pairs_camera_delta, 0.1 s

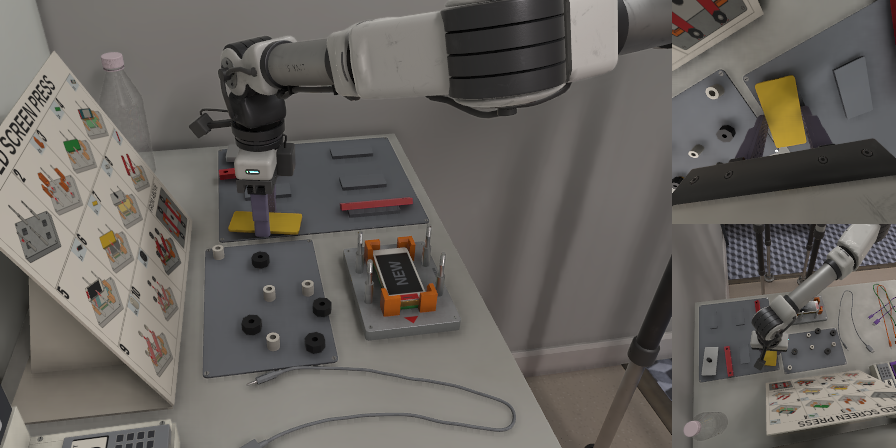R -101 -11 888, 0 82 57, 7 -57 82, 46. Base. Camera 1268, 0 -82 -57

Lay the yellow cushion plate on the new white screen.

position x=+1 y=-6 z=-6 rotation rx=+0.0 ry=+0.8 rz=+0.6 grip=-5 | base forward=+0 left=+0 turn_left=+0.0
